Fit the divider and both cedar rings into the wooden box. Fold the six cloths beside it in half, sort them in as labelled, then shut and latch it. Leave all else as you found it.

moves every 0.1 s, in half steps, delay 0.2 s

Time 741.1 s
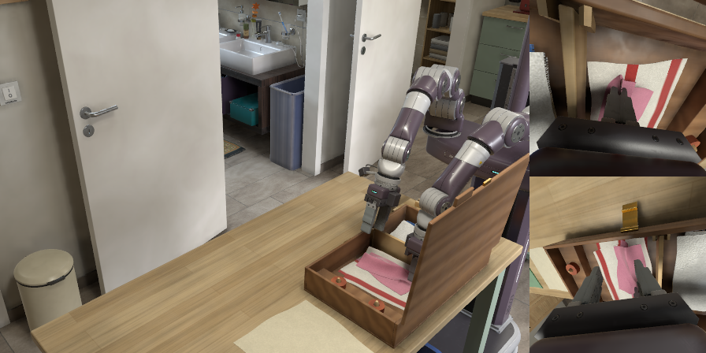C528 R576710558479596480569529566057e621623623 L603734535487598488429482432003e658636572

L503492501
L501484502
L500480500
L499478498499500498500
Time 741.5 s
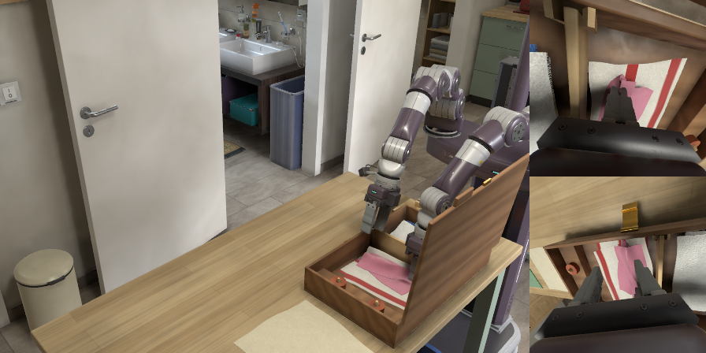C528 R576710558479596480569529566057e621623623 L603733535487598488429482432003e658635573

L498476496496500496500
L496474497491500496500
L496474496488500495500
L496472496487500493500
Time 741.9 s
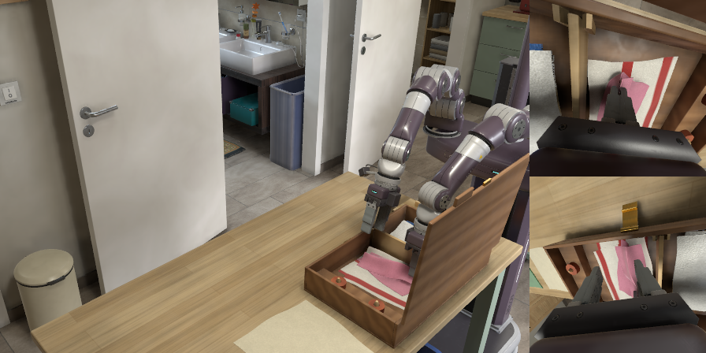C528 R576710558479596480569529566057e621623623 L603728534489598485429482432003e658633574

L496472496487500493500
L497470495487500493500
L497472495487500493500
L497472495487500493500
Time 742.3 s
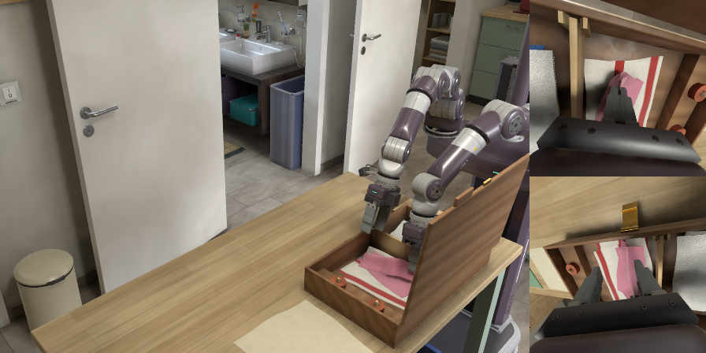C528 R576710558479596480569529566057e621623623 L601723533494597476428480434003e657631576

L497472495487500493500
L498472496488502495500
L499482498
L500492500496500497500
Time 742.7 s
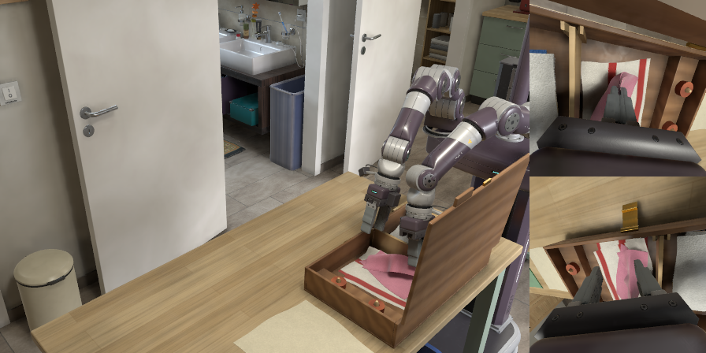C528 R576710558479596480569529566057e621623623 L600717532499595468426477436003e656630579

hold
hold
hold
hold
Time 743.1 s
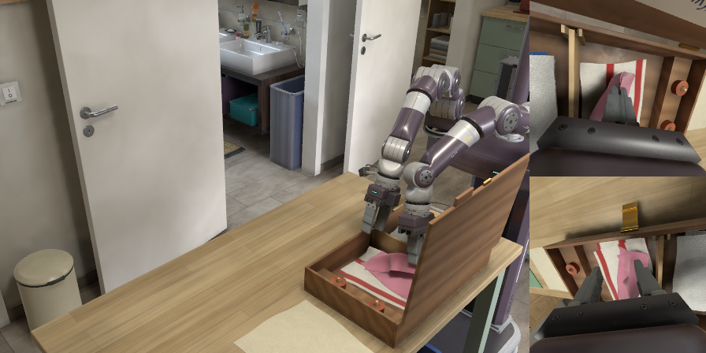C528 R576710558479596480569529566057e621623623 L600717531500594466426477437003e655631579

R511508499492500488497
R520518495484498477500
R523522493480498470500
R523520493479498468500
R521520489479498468500
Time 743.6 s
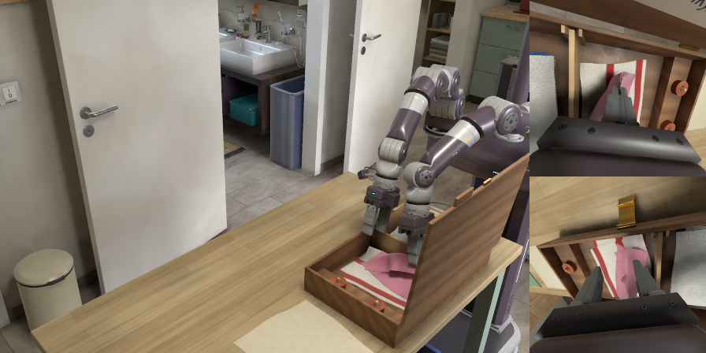C528 R578712557489596473572527565054e618624624 L600717531500594467426477437003e655631579

R519522488479498472500
R514526488486498482500
R512532487495498494497
R510534484
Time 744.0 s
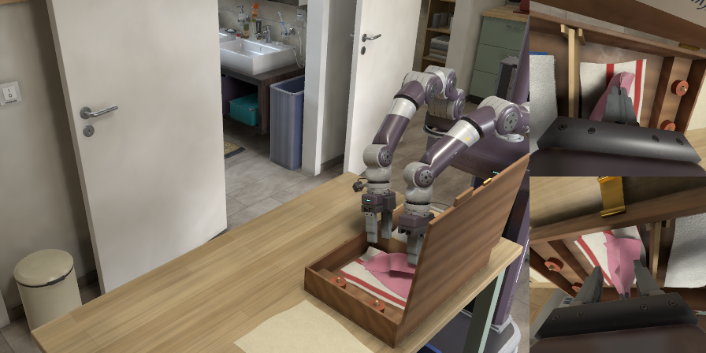C528 R582717555508591460576520562054e613629625 L600717531500594466426477437003e655631579

R508536485
R505536484
R506536486
R504522491
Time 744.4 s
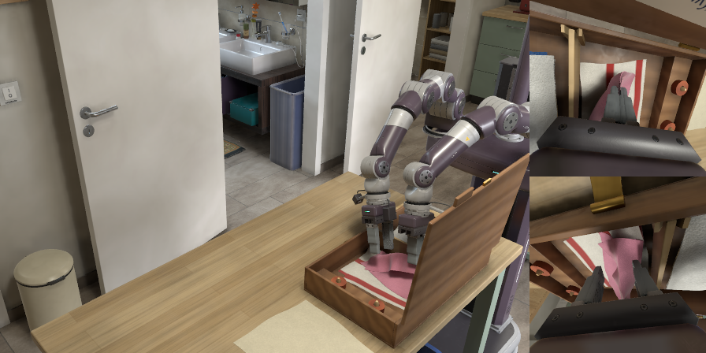C528 R583725551510591460576519563051e613637622 L600717531500594467426477437003e655631579

hold
L504498503
hold
hold
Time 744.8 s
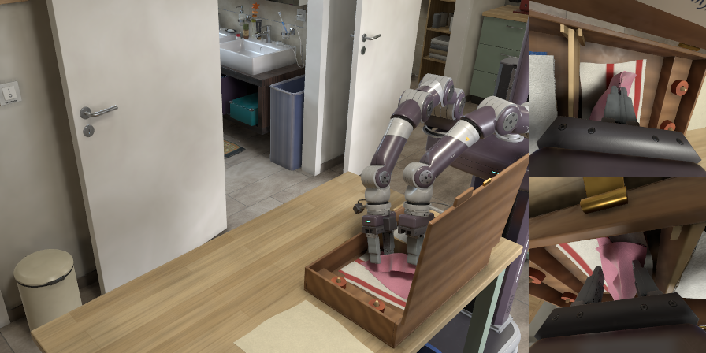C528 R584729549510591460576520562051e613639621 L600717531500594467426477437003e655631579

hold
R501498502500500500487
hold
hold
hold
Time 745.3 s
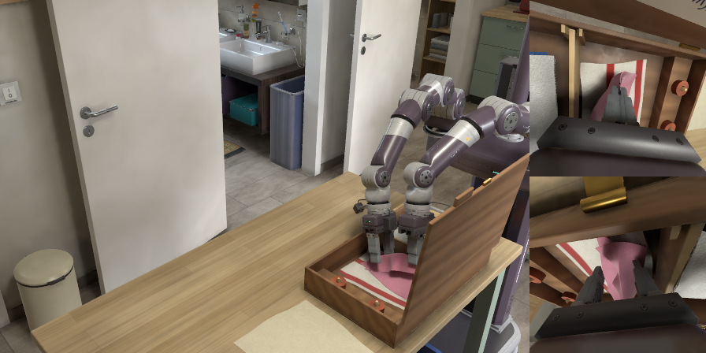C528 R584729549510591459576520562039e613639621 L600717532500594467426477437003e655631579

R503498501500500500488
hold
hold
R501498502500500500487
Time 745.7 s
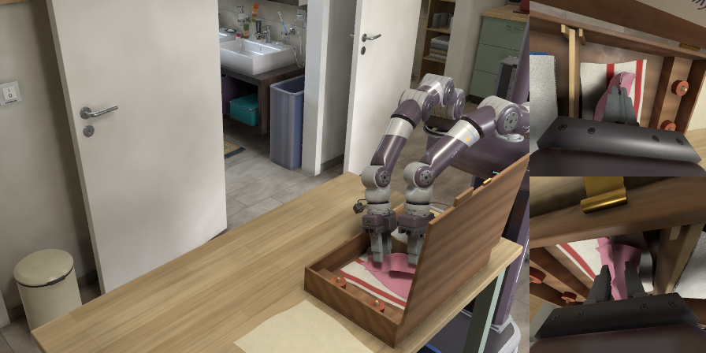C528 R584729549510591460576519562026e613640621 L600717532500594467426477437003e655631579

hold
hold
hold
hold
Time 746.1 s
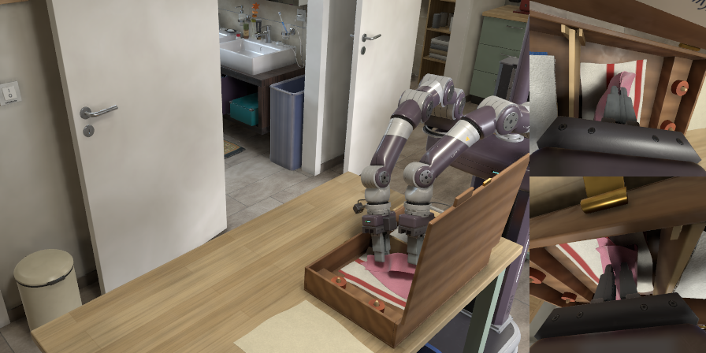C528 R584729549510591460576519562013e613640621 L600717532500594467426477437003e655631579

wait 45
R503498501500500500493
R503498501500500500493
R504496503498500501493
hold
R501498502
hold
R501498502500500500495
hold
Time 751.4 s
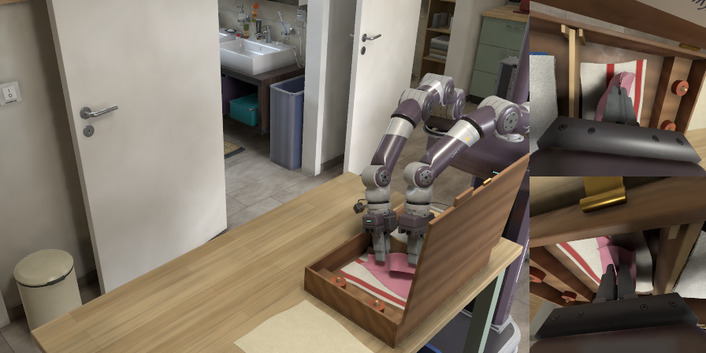C528 R584729549510591459576520562003e613639621 L600717532500594466426477437003e655631579

hold
hold
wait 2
R501486502502502504500 L504492503502500504500
R502474504505502509500 L504486503504500507500
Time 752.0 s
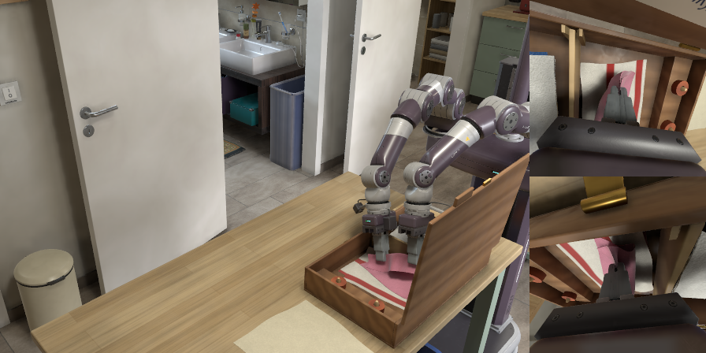C528 R584729549510591459576520562002e613639621 L600717532500594467426477437003e655631579

R502466504506502512500 L504482504504500507500
R503468505506502512500 L504482504504500507500
R501466506506502512500 L504482504505500506500
R501466506506500512500 L504480504505500506500
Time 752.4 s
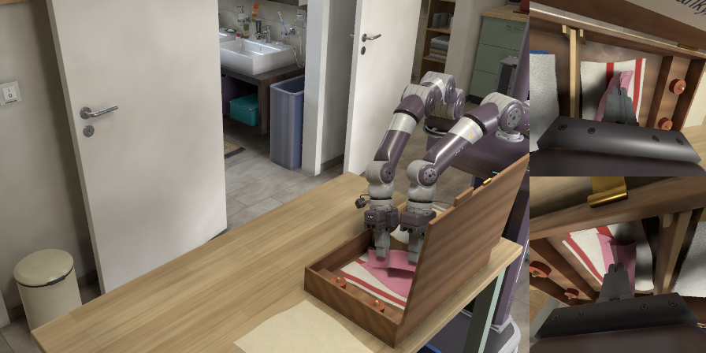C528 R584724550503592462575523562002e616633621 L601714532496595469427476436003e658627579

R502464508508500512500 L505478506505500509500
R502460508509502513500 L506476508503502510500
R505458511507502514500 L506474508503502510500
R505456511507500514500 L506474508505500509500
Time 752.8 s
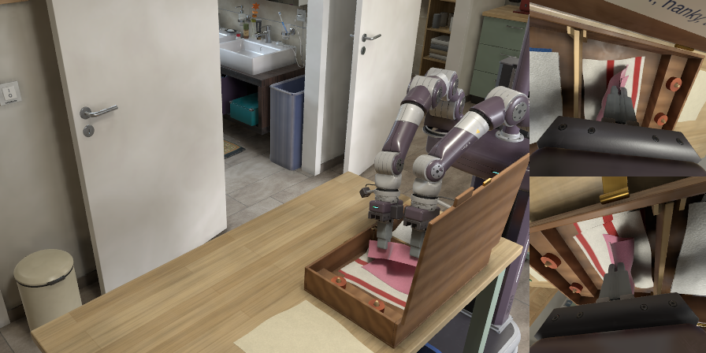C528 R583717551495594466573526563002e620627622 L601710533490595472428474435003e661621579

R505456515506500512500 L507472510505500511500
R505456515506502512500 L506470512503500510500
R509454518506502512500 L509468518500500509500
R510452520504500512500 L511464521500500509500
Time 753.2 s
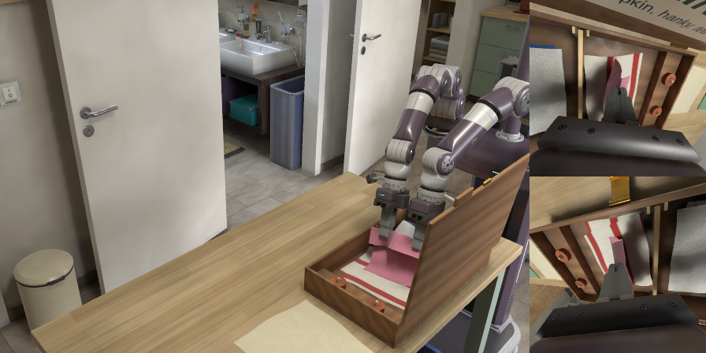C528 R584708553485595471571531563002e624619624 L602705534483595475430470435003e665615580

R512452523501500511500 L512460523500500509500
R511452526499500512500 L510458524498502510500
R512454528501500511500 L511460526497502508500
R512454528501500511500 L512460528497500508500
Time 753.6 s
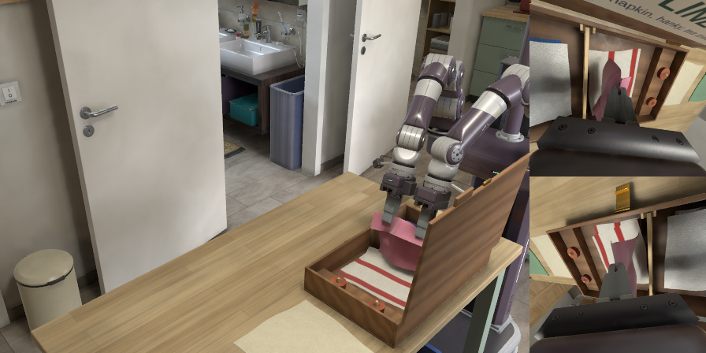C528 R586699557477593473569536564002e629611629 L604698538477594474432466435003e670607584

R513456529498500510500 L512460528497500508500
R514458531496500509500 L513460529495500507500
R515460533495500507500 L515460533494500505500
R515462533494500505500 L515460535494500505500
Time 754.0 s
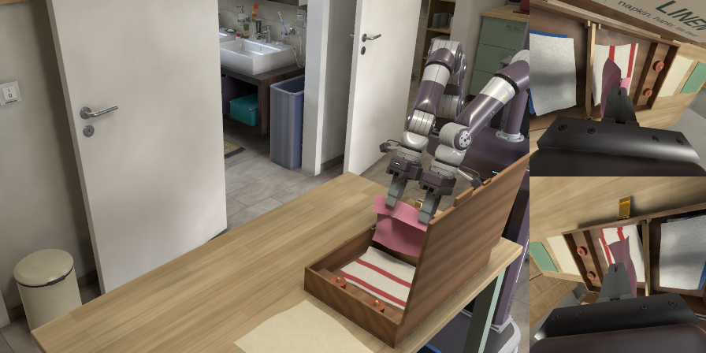C528 R588689563470591471565541563002e634603636 L606690544471592472434460436003e676599589

R515462533494500505500 L515462533495500507500
R514464531495500507500 L512466532495500507500
R510478520 L508478521
L504490507498500501500
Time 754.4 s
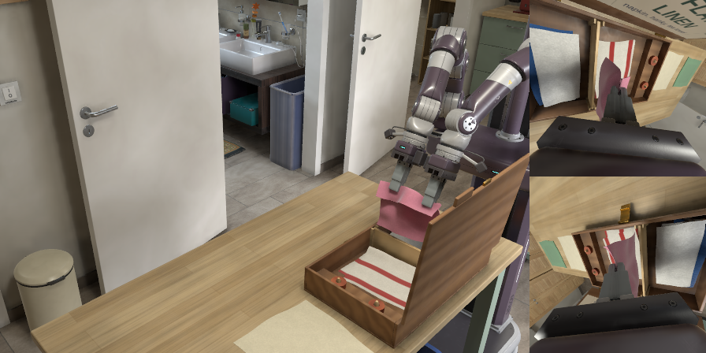C528 R591681569466588467563547561002e639596645 L609682551466589468436453438003e682593595

R500498500
hold
hold
hold
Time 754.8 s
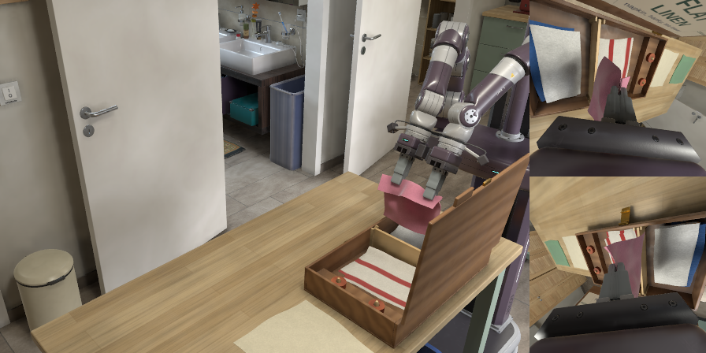C528 R592680571465588467563548561002e639595645 L609680552465588467437452439003e683592596

L504496504
R502496504 L504496504
hold
hold
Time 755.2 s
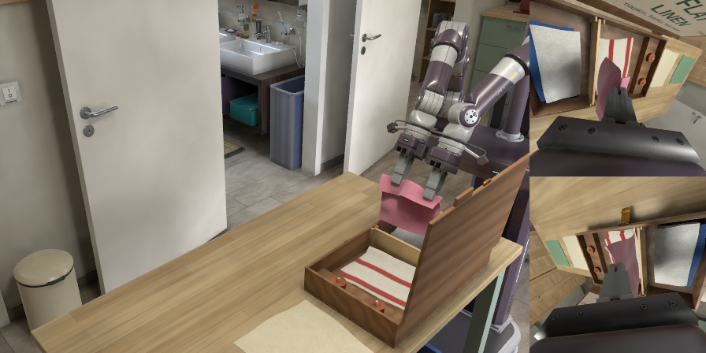C528 R592679571465587467563549561002e639595646 L610680552465588467437452439003e684592596

hold
hold
hold
hold
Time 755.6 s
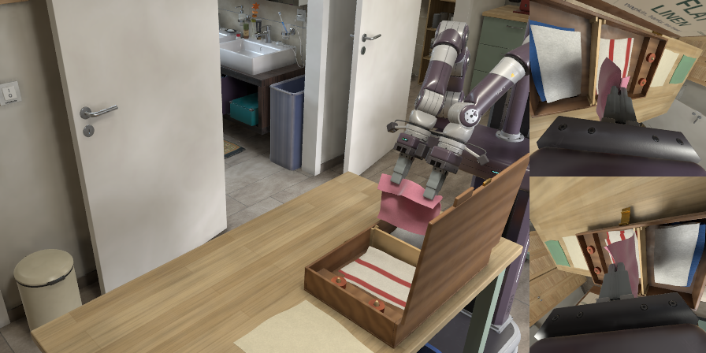C528 R592679571465587467563548561002e639595646 L610680552465588467437452439003e684592596

hold
hold
hold
hold
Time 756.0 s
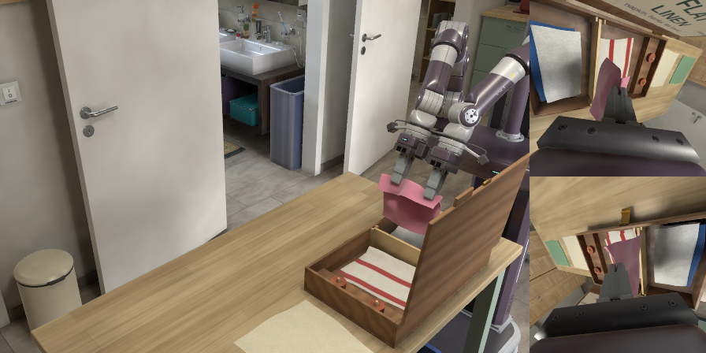C528 R592679571465587467563548561002e639595646 L610680552465588467437452439003e684592596

hold
hold
hold
hold
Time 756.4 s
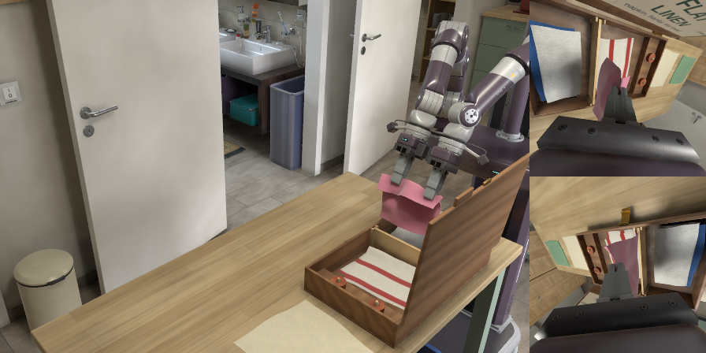C528 R592679571465587467563548561002e639595646 L610680552465588467437452439003e684592596

B500492500
B500479500
B500463501
B500451501
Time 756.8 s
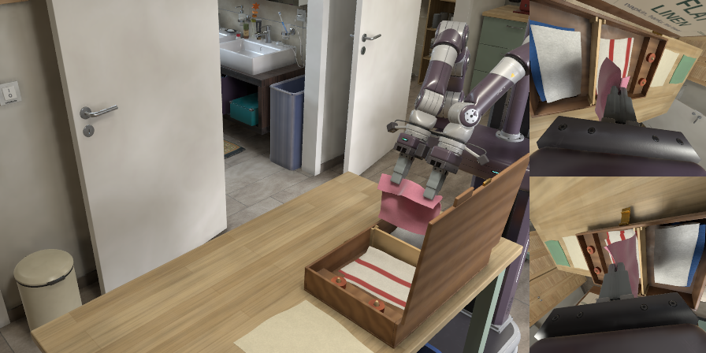C528 R591679572464587467562548561002e637595648 L609680553465588467437452439003e681592599

B500443500
B500442500
B500448501
B500458501
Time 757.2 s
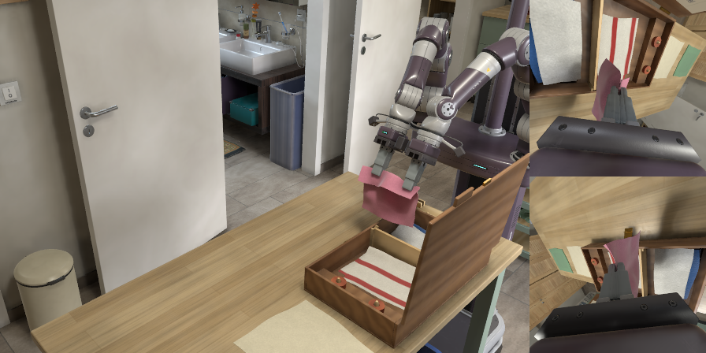C528 R573679591465587466563548561002e621595665 L591680572466588467437452439003e665592615

R510498493 B500472500
B500488500
hold
hold
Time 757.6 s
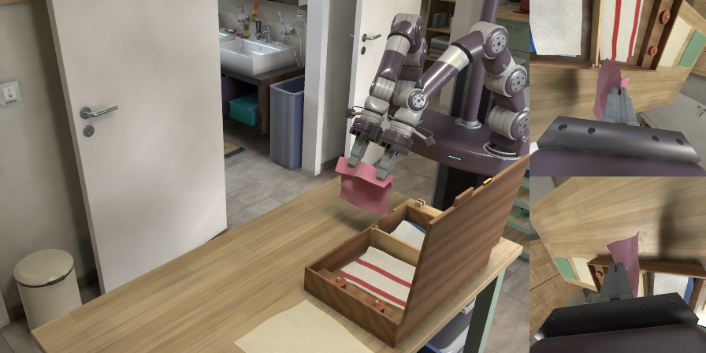C528 R564679600465587466563548561002e612595673 L583680581466588466437452439003e657592624

hold
hold
hold
hold
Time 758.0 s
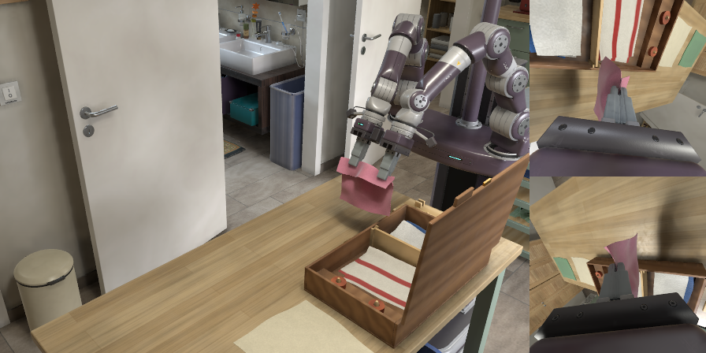C528 R566679598465587467562549561002e613595673 L584680579465588467437452439003e657592624

hold
hold
hold
hold
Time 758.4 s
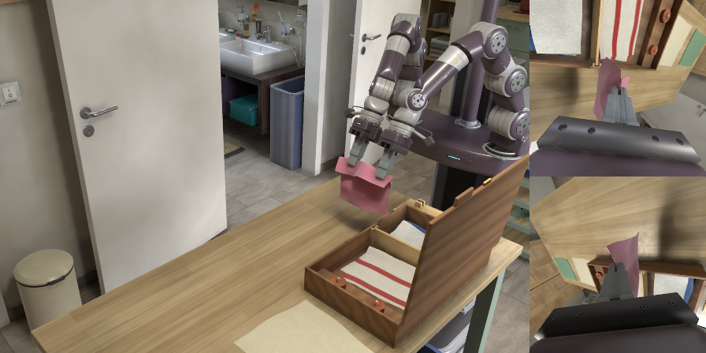C528 R565679599465587466562549561002e613595673 L584680580466588467437452439003e657592624

hold
hold
hold
hold
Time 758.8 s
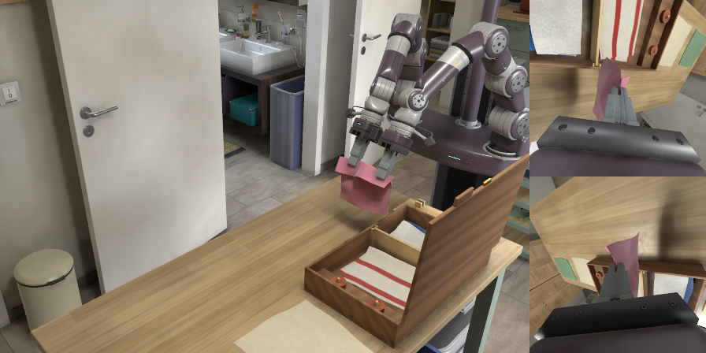C528 R565679599465587467562548561002e613595673 L584680580466588467437452439003e657592624

hold
R497500524 L497500524
R491502549 L492502547
R489502562501500497500 L491502558
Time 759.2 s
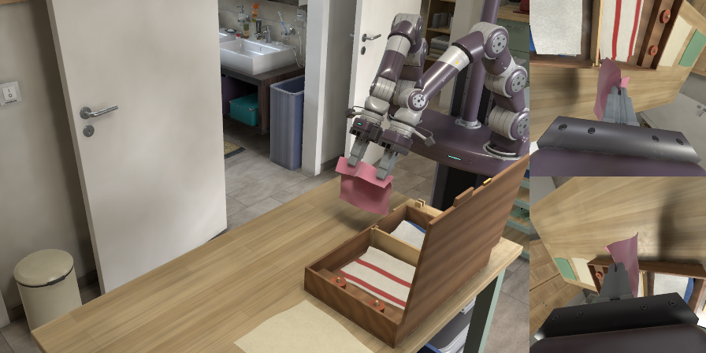C528 R565679600465587467562549561002e613595674 L583680581466588467437452439003e657592625

R491502561 L492502560502500499500
R493504557 L495502556502502499500
R498508557502502499500 L499504555502502499500
R505508558504502498500 L507508557504500498500
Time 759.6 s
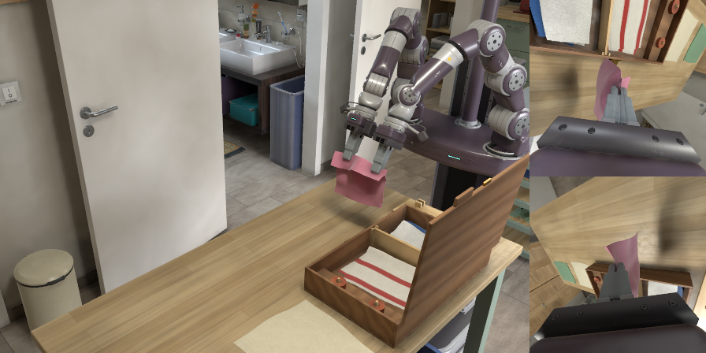C528 R563680612466588466563548561002e613591682 L581680593466588467437452439003e656591629

R512510559504500496500 L513512561504500496500
R517512561506500495500 L517514561506500495500
R520514562506500495500 L521514559506500495500
R522514561506500495500 L524514560506500495500
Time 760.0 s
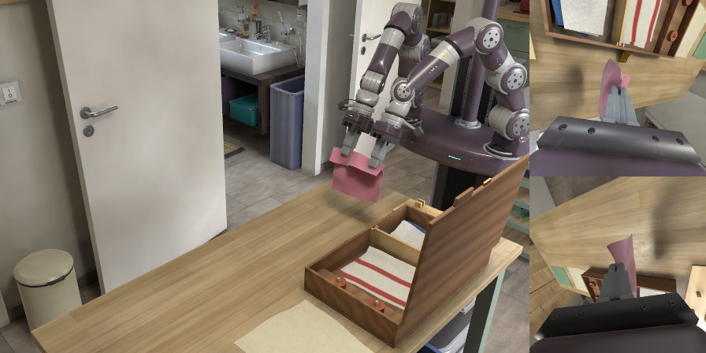C528 R564683625468590469564544562002e615589688 L583683605468590469436456438003e657591634

R524516560506500495500 L524514560506500495500
R524516560508500494500e511488521 L525516562506502495500
R522516561506500495500e507484519 L524514560506502495500e499496512
R521516559506500495500e505486515 L523516558506500495500e503504519
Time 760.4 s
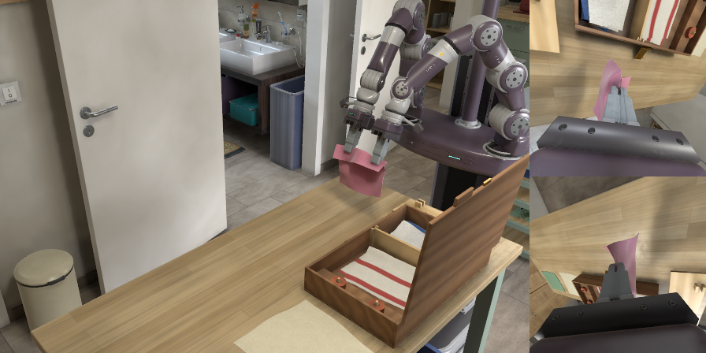C528 R569686638472592473566539564002e618587694 L588686618472592473434461436003e658590638

R521520554506500495500e505490515 L521520554506500495500e500508518
R518522549504500496500 L516524550504500496500e493506517
R514526545503502496500 L515528546504500496500
R510532542504500498500 L513532543
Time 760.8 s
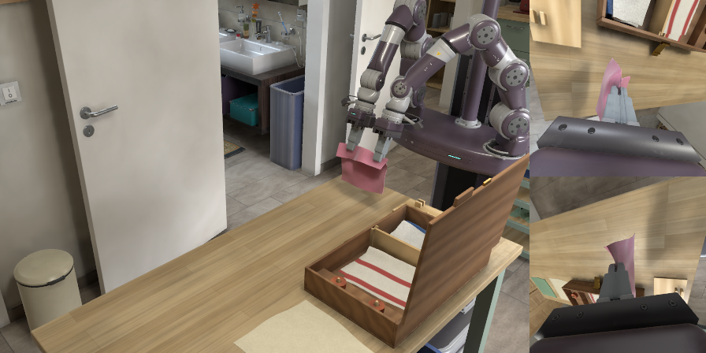C528 R573690649475594476567535565002e619585698 L592690629475594476433465435003e658590642

R509534540504500498500 L511534539504500498500
R509532536504500498500e485502492 L510534533504500498500e491510509
R509532531504500498500e488500495 L510532529e482512514
R507530523e484508490 L507528523502500499500e488506508
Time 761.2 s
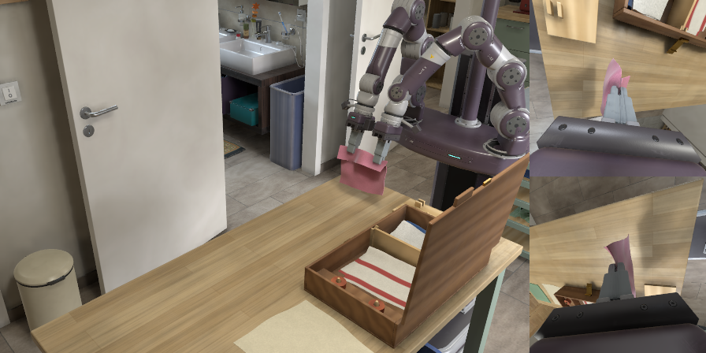C528 R574697657477595477568532566002e617585697 L594698638477595477432468434003e655593646

R504528516 L505528518
R499528507 L499528507
R496524500 L497526499
R498514496 L498514496
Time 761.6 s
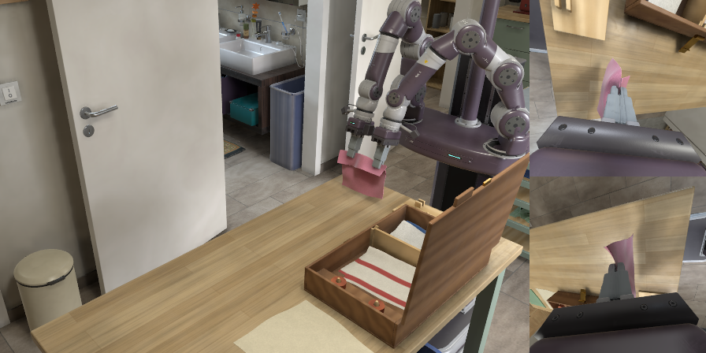C528 R575704661477595479568531566002e614588696 L594704641477595478432468434003e651596648

hold
hold
R503498501
L503500501
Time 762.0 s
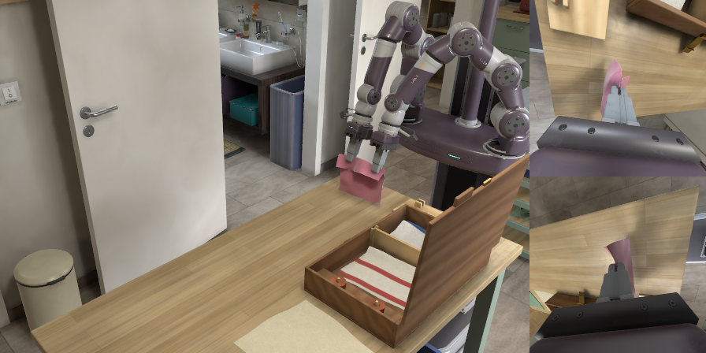C528 R574706661477595478568531566002e613590695 L594706641477595478432468434003e650597648

hold
hold
L502498499
R502498499 L501498497
R501500497 L500498496
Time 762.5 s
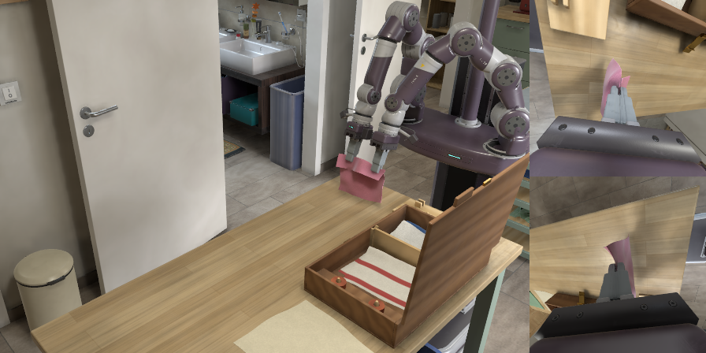C528 R574706661477595478568531566002e613590695 L594706641477595478432468434003e649597648

hold
hold
hold
hold
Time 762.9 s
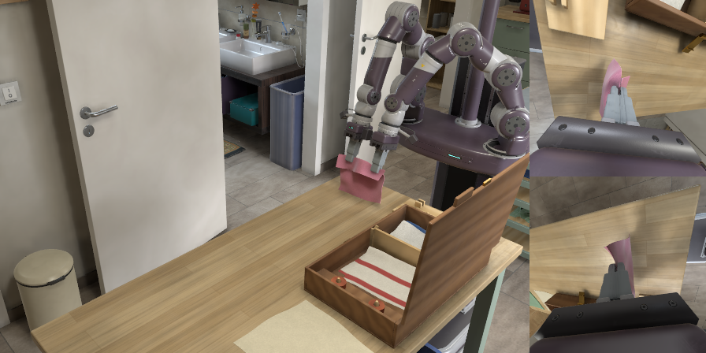C528 R574706660477595478568531566002e613590695 L593706640477595478432468434003e649597647

R493510490496500502500 L493512490498500501500
R483524480496500504500 L484526481496500504500
R476530474494500505500 L477532476495500507500
R473528473495500507500 L473528473495500507500
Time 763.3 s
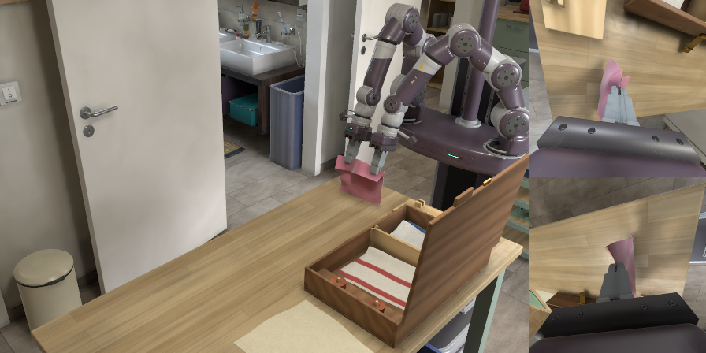C528 R572709658476594477568533566002e613594694 L591709639476594477432467434003e647600647

R476526474495500507500 L476526474494500505500
R478526475494500505500 L477524476494500505500
R478524475492500506500 L478526475495500507500
R477522476495500507500 L477524476495500507500
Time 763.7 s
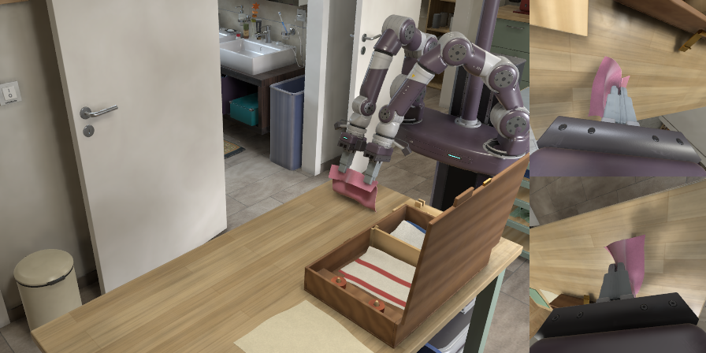C528 R567716653473592473566538564002e611603693 L586715633473592473434462436003e642606646

R477524476495500507500 L477524476495500507500
R476524474494500505500 L476524474496500504500
R476524474 L475524472496500504500
R476524474496500504500 L476524474496502504500
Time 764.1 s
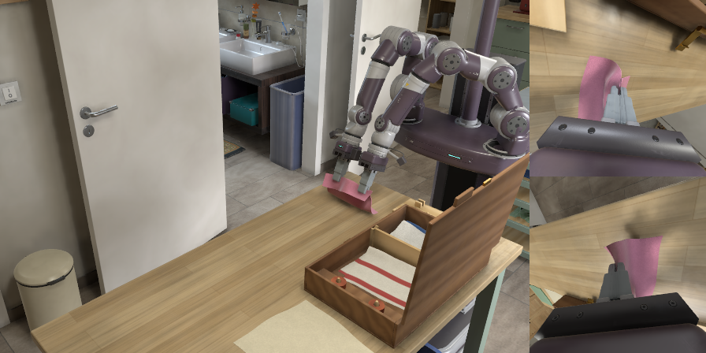C528 R561721648469590470565543563002e609612691 L580721628469590470435457437003e638612644

R475524472496500504500 L474524475e478530488
R475522472496500504500 L475526472497500504500e475528486
R475524472498500501500 L475524472
R475524472502500499500 L475524472500500500500
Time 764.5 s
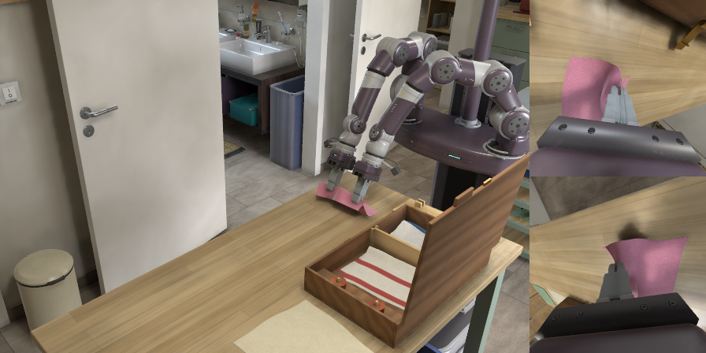C528 R555727642467589468564546562002e606620689 L574727622467589468436454439003e633619641

R476522474504500498500 L474522475504500498500
R478520475503500496500 L478520478505500497500
R486514482507500492500 L486514482507500492500
R494508492513500487500 L495510489512500487500
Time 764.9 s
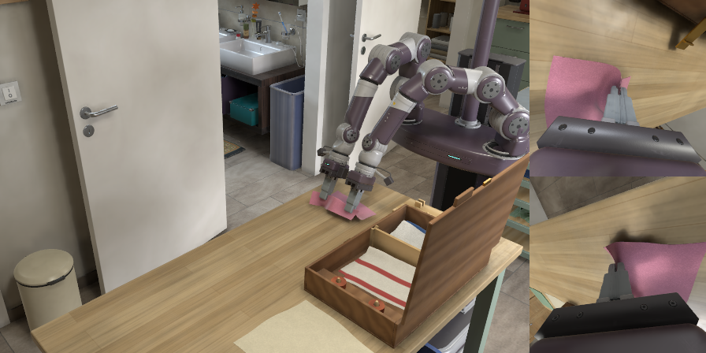C528 R550732637469590469565544563002e598623681 L569732617469590470435456437003e628624637

R498506496515500486500 L497506495513500487500
R501506497513500487500 L499504498513500487500
R502502499509500491500 L502504499513500487500
R504500498507500492500 L505502502512500489500
